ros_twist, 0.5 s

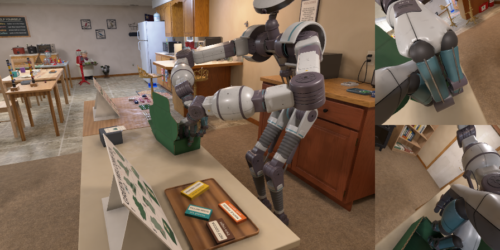R 639 126 104, 21 21 -96, -32 94 14, 25, tips 20 35 153, 30 80 154, 6 80 154. L 689 118 56, 1 0 -100, -23 97 0, 4, tips 22 -50 152, 30 -72 154, 6 -76 152. Base. Camera 1126 1207 586, -35 -87 -35, -93 38 -2

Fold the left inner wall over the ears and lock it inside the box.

right_twist: {linear: {x: 0.001, y: -0.001, z: -0.006}, angular: {x: 0.00, y: 0.00, z: 0.00}}
right_gripper: {position: 0.024}
right_thumb: {thumb_x: 0.000, thumb_y: 0.000, thumb_z: 0.000}
right_index: {index_x: 0.000, index_y: 0.000, index_z: 0.000}
right_middle: {middle_x: 0.000, middle_y: 0.000, middle_z: 0.000}
left_twist: {linear: {x: 0.000, y: 0.000, z: 0.000}, angular: {x: 0.00, y: 0.00, z: 0.00}}
left_gripper: {position: 0.000}
left_thumb: {thumb_x: 0.000, thumb_y: 0.000, thumb_z: 0.000}
left_index: {index_x: 0.000, index_y: 0.000, index_z: 0.000}
left_middle: {middle_x: 0.000, middle_y: 0.000, middle_z: 0.000}
cmd_vel: {linear: {x: 0.000, y: 0.000}, angular: {z: 0.000}}
